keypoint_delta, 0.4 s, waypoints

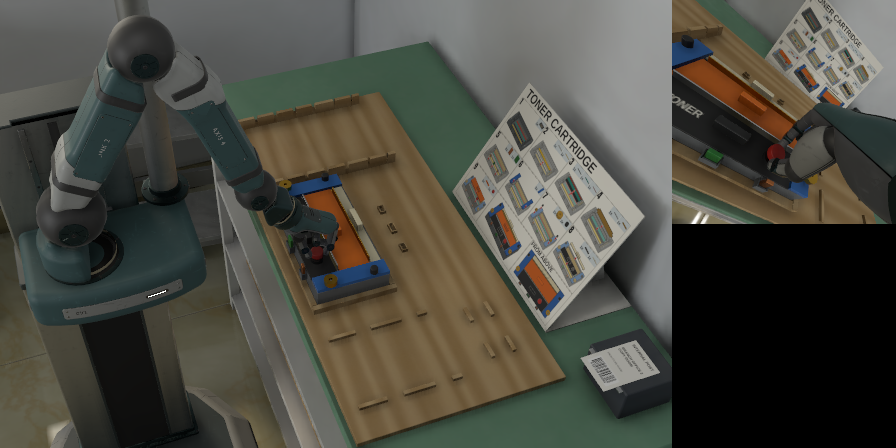R -40 1300 1224, -2 100 3, 98 1 22, 9, tips 15 31 124, 16 64 125, 7 45 63. Base. Camera 1386, 0 71 71, 100 0 0

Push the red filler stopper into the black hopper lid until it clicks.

R501500499507500500490500497t502521493i503480493m500500500 B500500500
